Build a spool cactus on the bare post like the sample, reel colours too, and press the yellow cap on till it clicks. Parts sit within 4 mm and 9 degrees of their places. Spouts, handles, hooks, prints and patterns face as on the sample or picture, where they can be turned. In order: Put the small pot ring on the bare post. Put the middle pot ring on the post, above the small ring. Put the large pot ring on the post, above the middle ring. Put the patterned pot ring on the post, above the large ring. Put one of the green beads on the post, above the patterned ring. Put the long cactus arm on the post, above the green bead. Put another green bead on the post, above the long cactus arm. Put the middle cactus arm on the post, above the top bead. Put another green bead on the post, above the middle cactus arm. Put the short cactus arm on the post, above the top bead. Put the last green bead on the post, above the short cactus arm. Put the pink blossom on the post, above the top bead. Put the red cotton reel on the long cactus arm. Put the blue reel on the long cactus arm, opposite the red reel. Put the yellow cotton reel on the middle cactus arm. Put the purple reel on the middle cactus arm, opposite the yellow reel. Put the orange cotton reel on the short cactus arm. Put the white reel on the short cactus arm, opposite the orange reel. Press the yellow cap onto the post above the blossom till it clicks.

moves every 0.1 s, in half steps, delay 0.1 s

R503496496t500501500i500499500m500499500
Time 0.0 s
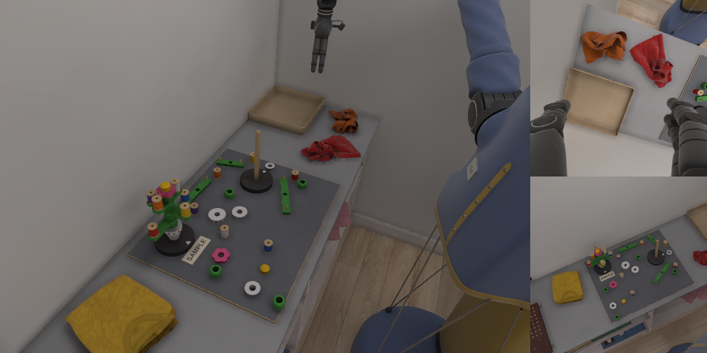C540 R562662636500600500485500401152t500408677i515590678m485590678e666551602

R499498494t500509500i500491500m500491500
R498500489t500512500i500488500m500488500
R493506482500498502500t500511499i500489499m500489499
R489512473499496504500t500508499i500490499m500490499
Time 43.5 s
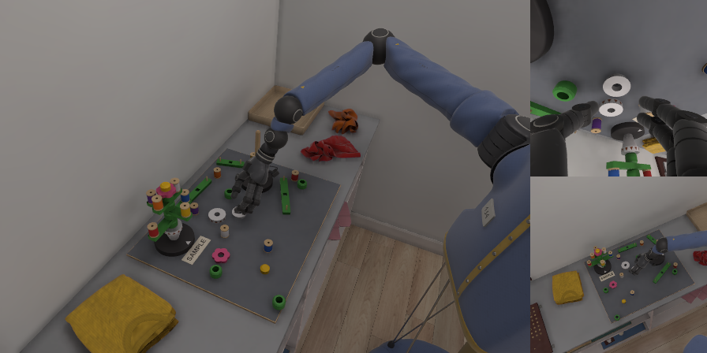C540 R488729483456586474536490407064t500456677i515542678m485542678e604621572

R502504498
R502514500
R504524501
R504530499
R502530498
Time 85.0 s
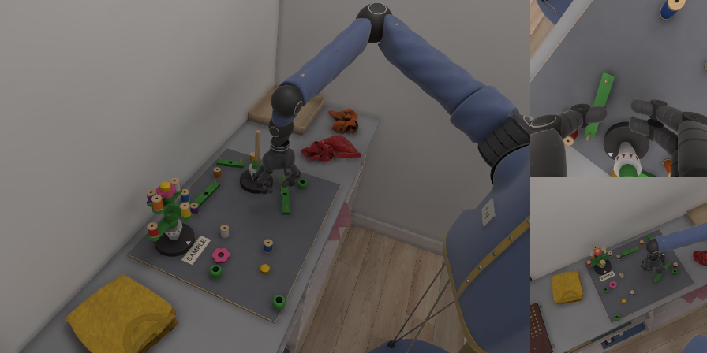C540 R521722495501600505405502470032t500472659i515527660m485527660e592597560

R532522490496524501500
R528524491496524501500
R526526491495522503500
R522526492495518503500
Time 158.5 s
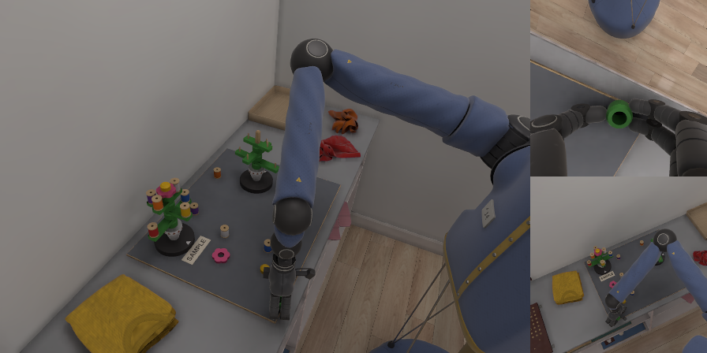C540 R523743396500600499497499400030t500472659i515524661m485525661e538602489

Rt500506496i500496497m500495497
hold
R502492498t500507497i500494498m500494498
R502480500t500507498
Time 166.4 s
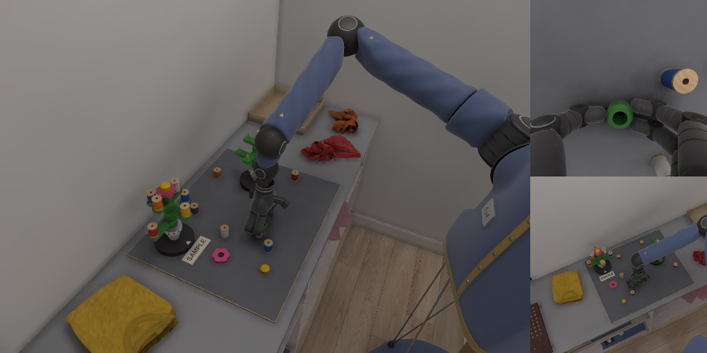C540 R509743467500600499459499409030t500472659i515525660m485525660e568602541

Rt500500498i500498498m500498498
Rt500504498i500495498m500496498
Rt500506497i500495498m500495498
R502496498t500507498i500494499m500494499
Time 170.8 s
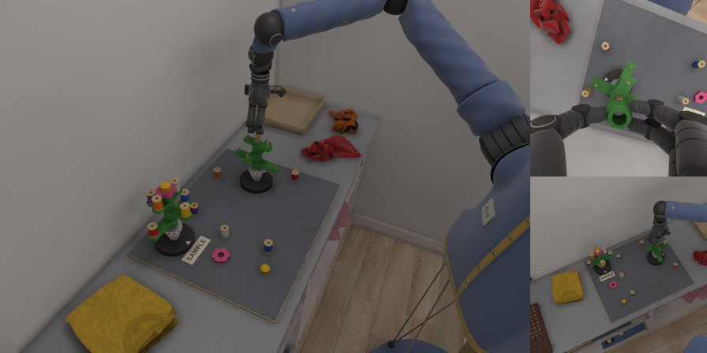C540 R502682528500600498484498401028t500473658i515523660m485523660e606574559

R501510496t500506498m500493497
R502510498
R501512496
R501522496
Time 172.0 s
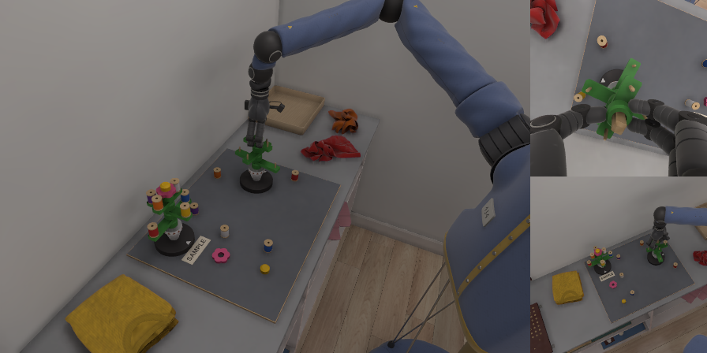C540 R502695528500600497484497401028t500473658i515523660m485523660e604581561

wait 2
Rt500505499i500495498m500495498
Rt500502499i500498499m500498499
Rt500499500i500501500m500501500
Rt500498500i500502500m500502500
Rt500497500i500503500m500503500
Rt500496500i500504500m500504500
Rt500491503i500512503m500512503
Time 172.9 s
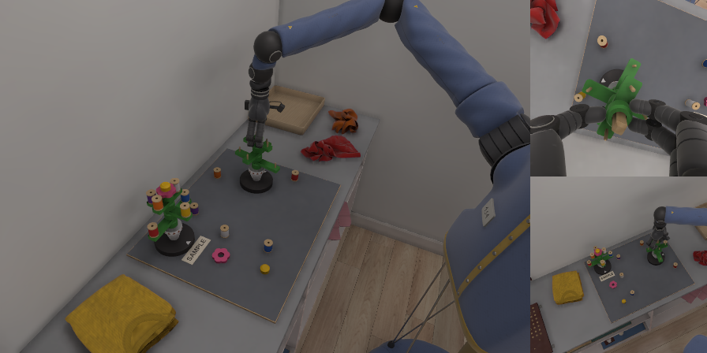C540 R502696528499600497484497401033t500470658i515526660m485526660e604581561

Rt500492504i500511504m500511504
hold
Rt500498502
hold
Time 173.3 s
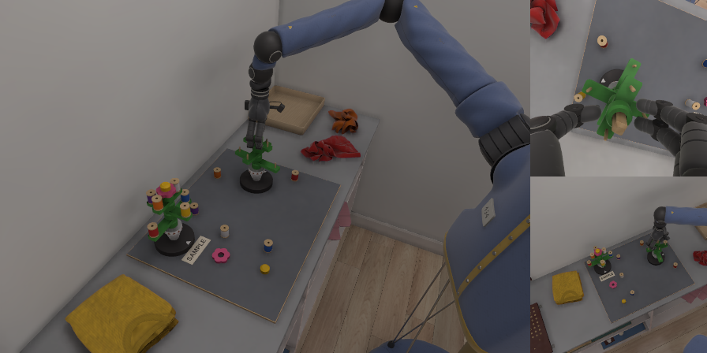C540 R502696528499600497484497401053t500461662i515537664m485537664e604581561

R505488495
R510476490
R520462477
R532454461500502500500
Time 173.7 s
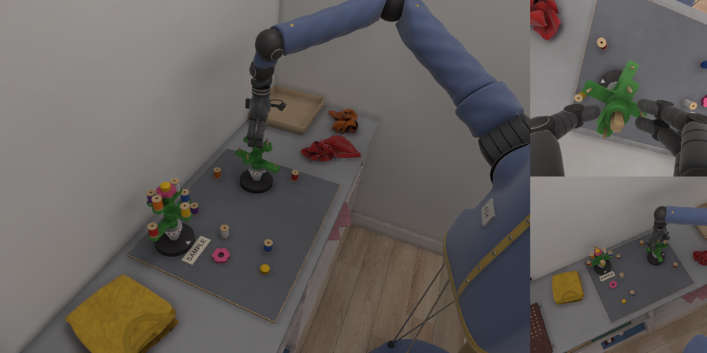C540 R504691526499600497484497401053t500462663i515537664m485537664e606579561

R532460439500510500500e507484495
R525472419500516498500e488484486
R510492404500520498500e468492478
R494510399500522498500e452500473
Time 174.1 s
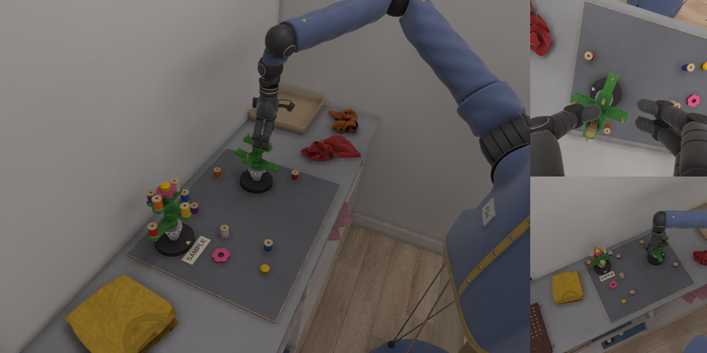C540 R509686513499600498476498403053t500461663i515537664m485537664e607576560

R482524397500522500500e439508466
R476530398498522500500e434512463
R471532403498522500500e430514459
R467532404500522500500e427518454
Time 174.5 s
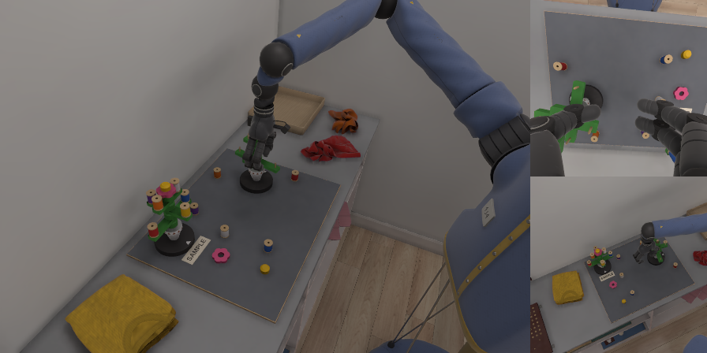C540 R505692491499600498459498409053t500461663i515537664m485537664e594576552

R465534406500522500500e428522452
R460536407500522502500e426524448
R458538411500522502500e429526446
R457542413498522502500e429532444
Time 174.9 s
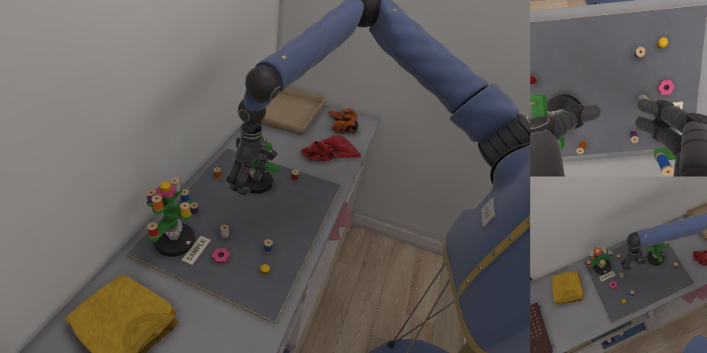C540 R496700471499600499445499417053t500461663i515537664m485537664e578578540

R458548419498522500500e431538445
R458554421500522502500e431544443
R459560423500522502500e435550443
R463564426500522502500e439554444
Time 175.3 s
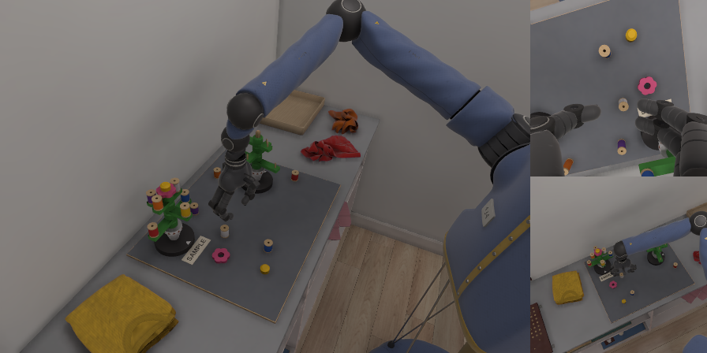C540 R487711453500600499431499427053t500461663i515537664m485537664e563585526

R467566435500520502500e445554447
R470564442500520502500
R476558453500516502500
R484550465500510502500
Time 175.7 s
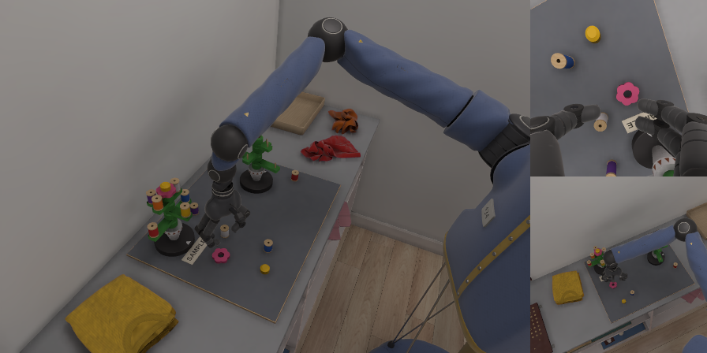C540 R479726440500600499421500439053t500461663i515537664m485537664e551596514

R493534480500506502500
R498520489
R501508496
R500502498
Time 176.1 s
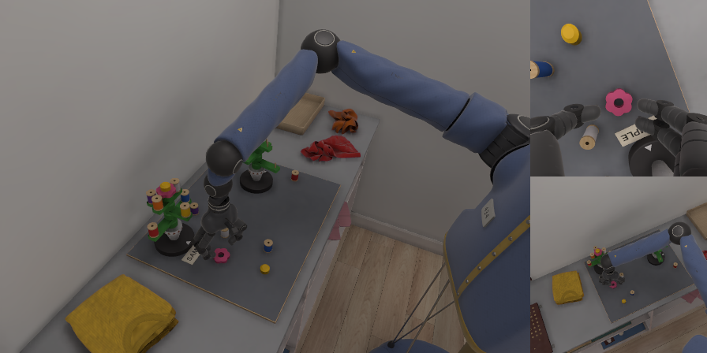C540 R477734436499600499419499442053t500461663i515537664m485537664e546603510

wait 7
R502498498
hold
hold
R502508498
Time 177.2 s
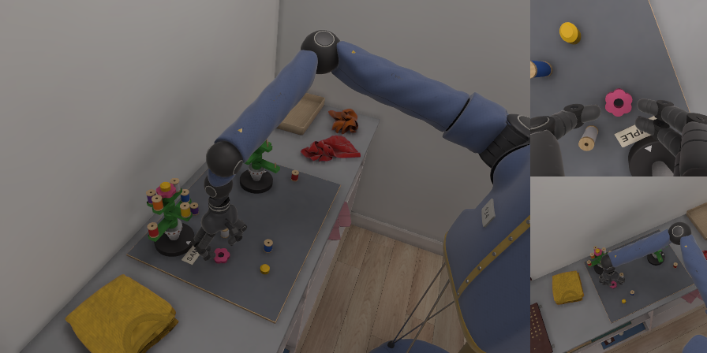C540 R477734436499600499419499442053t500461663i515537664m485537664e546603510

R502522500e495514495
R502532498
R500532498
R502524498
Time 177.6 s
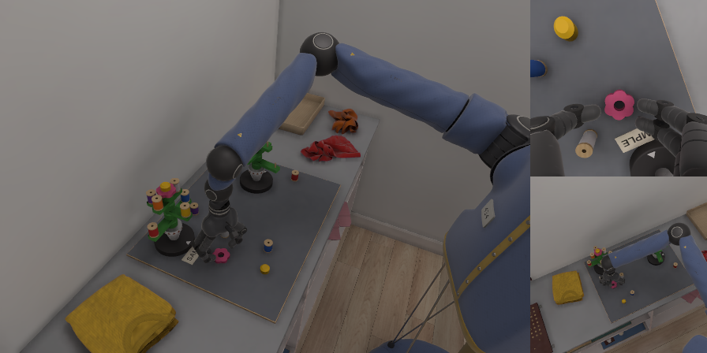C540 R477738436499600499419499442053t500461663i515537664m485537664e545605509

R502516498
hold
hold
hold
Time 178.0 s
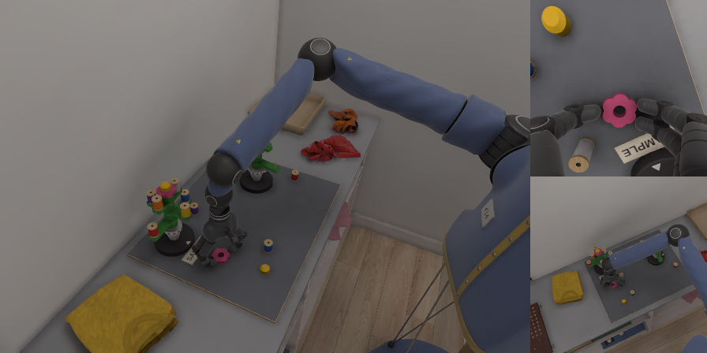C540 R477743436499600499419499442053t500461663i515537664m485537664e545608509

Rt500509496i500492496m500492496
Rt500512496i500488496m500488496
hold
Rt500495502i500503500m500503500
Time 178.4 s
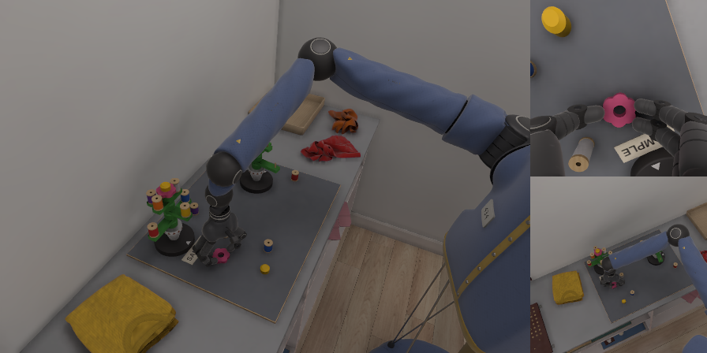C540 R477742436499600499419499442041t500468660i515532662m485531662e545608509

Rt500498501i500501500m500501500
R502500498t500500501
Rt500504496i500496497m500496497
Ri500497497m500497497
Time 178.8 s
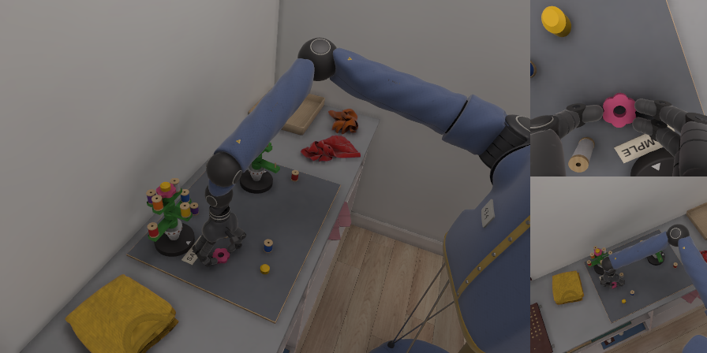C540 R477743436499600499419499442045t500466661i515533662m485533662e545608509

R502492498t500505497i500495498m500495498
R502480498
R503460507t500506498i500495499m500495499
R507442518e516466515
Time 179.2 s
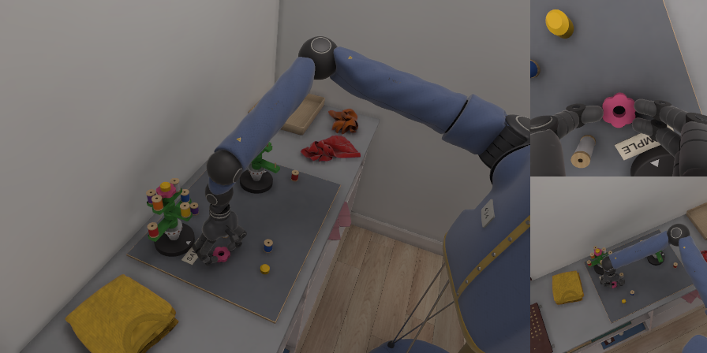C540 R478740437499600499419499442043t500466659i515532661m485532660e545607509

R512430535500496500500e525456527
R517422552500492500500t500507497i500494498m500494498e535456541
R522424567500490498500e543458551
R522426577500490498500t500508497i500493498m500493498e549458554
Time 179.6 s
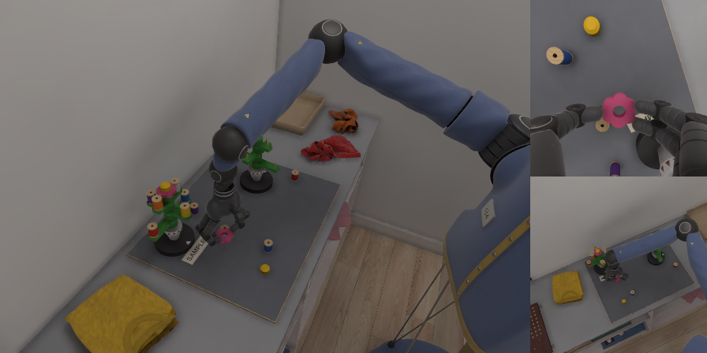C540 R481723448499600499422498438043t500466659i515532661m485532660e554595520

R524432580500490498500e551462554
R524434582500490500500t500510496i500492497m500492497e555464555
R525438582502490500500e554468551
R525436584502490498500e554468547
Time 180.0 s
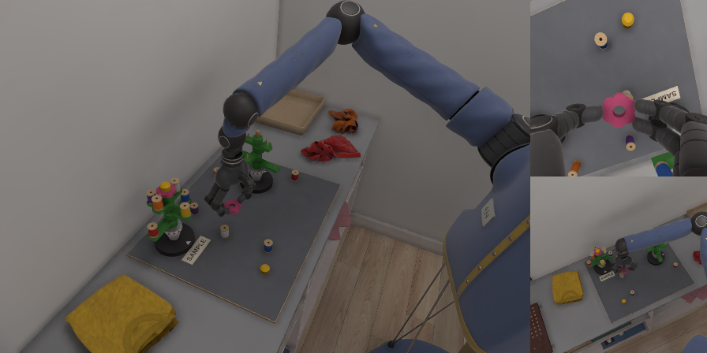C540 R486710466498600499427498432043t500466659i515532661m485531661e567586532

R524434582500490498500e555470545
R524436582500490498500e555472543
R525436582502490498500e554474538
R524432580502490500500e555474535
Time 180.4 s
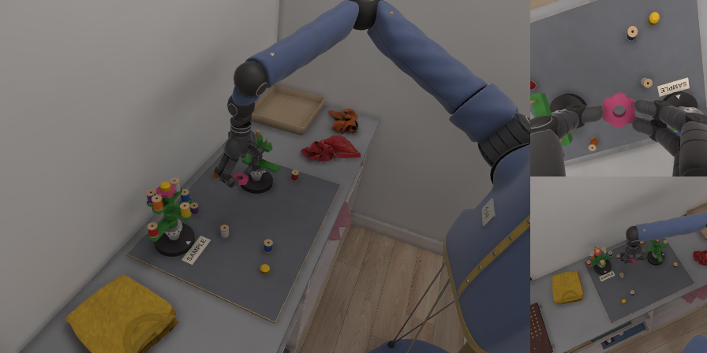C540 R490698483499600499432498427043t500466659i515532661m485531661e577581540

R522430577502490500500e553474530
R522430577500490498500e550478528
R524432580500490498500e550478526
R525438582502490498500e550480526
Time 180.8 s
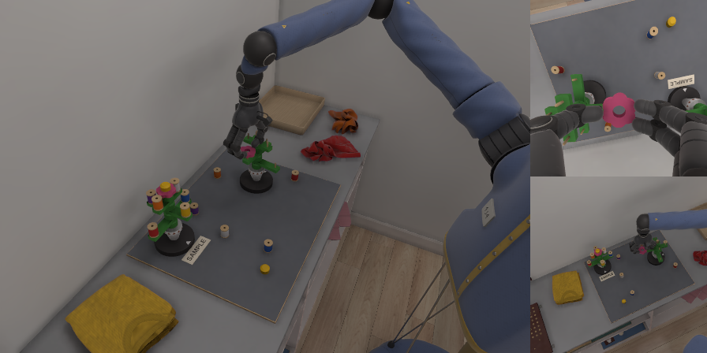C540 R495682503499600498438498421043t500466659i515532661m485531661e593573550

R527452586502490498500e548490527
R527472586502490498500e542502528
R524496582502492500500i500491497m500491497e536510527
R519514562502494500500
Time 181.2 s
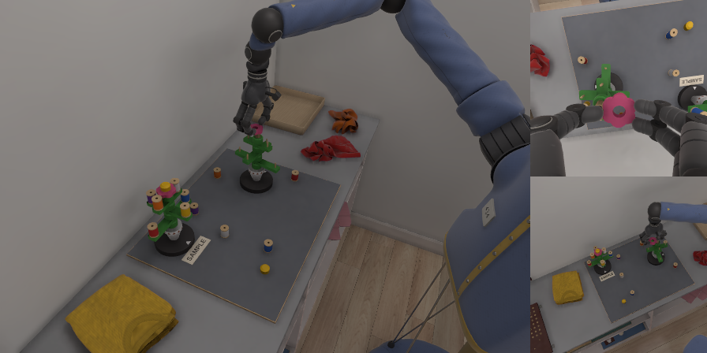C540 R500676522499600498444498417043t500466659i515532661m485531661e604572557

R513520541
R507518518
R504512503
R503504496
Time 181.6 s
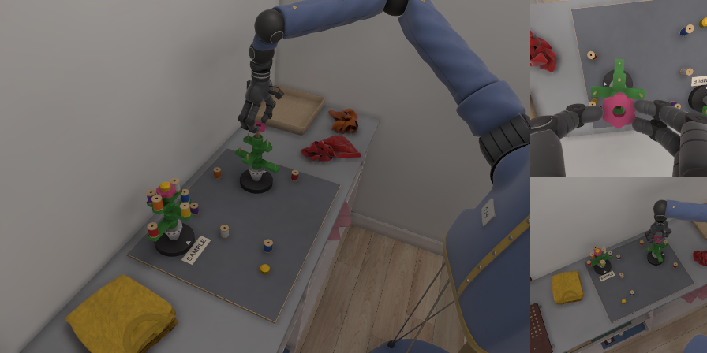C540 R502680528499600499445499416043t500466659i515532661m485531661e606575559

hold
hold
hold
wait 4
R500500498500498498500
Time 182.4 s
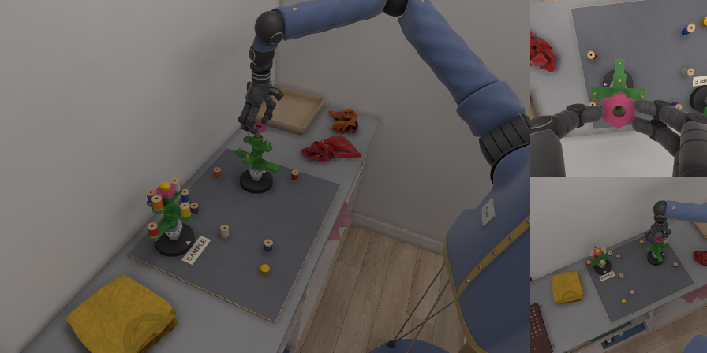C540 R502680528499600499445499416043t500466659i515532661m485531661e606575559

R500506500
R500508498
R502510498502500500500
R503510496
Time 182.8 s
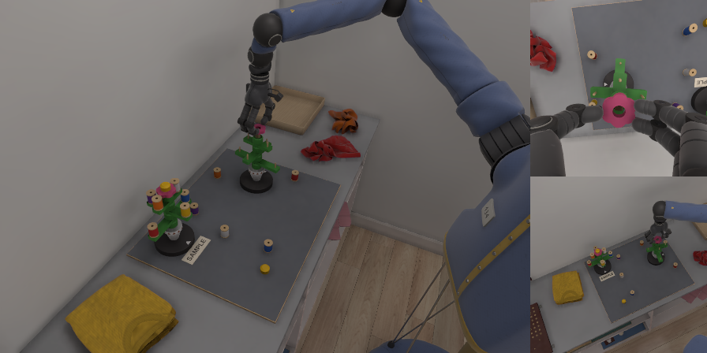C540 R502683528500600500446500416043t500466659i515532661m485531661e605576559

R503512496
R502514498
R502518498
R503516496
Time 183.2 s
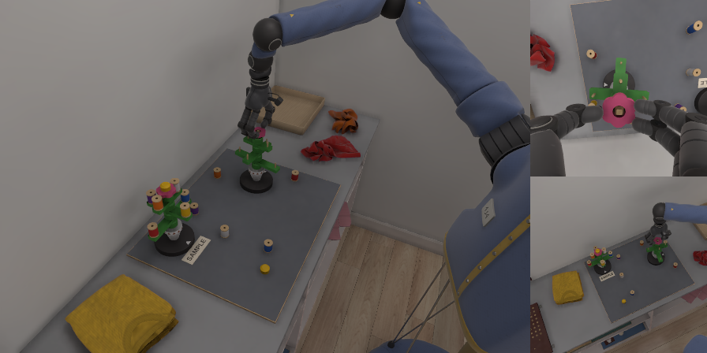C540 R502686528500600500446500416043t500466659i515532661m485531661e604577559

R501510496e492504499
R500504498
hold
hold
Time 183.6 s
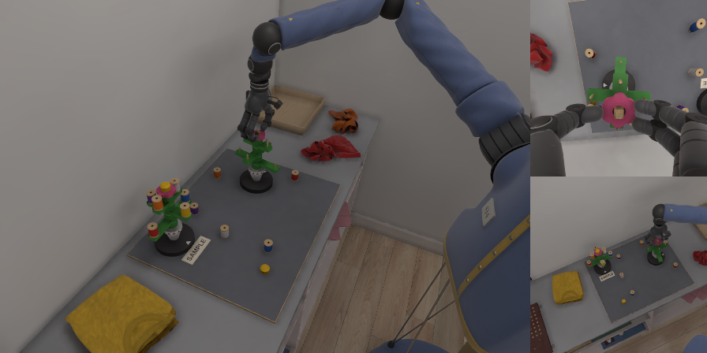C540 R502688528500600500446500416043t500466659i515532661m485531661e604578559

Rt500510498
Rt500504504i500498504m500498504
Rt500483517i500519516m500519516
Rt500463519i500544519m500545519
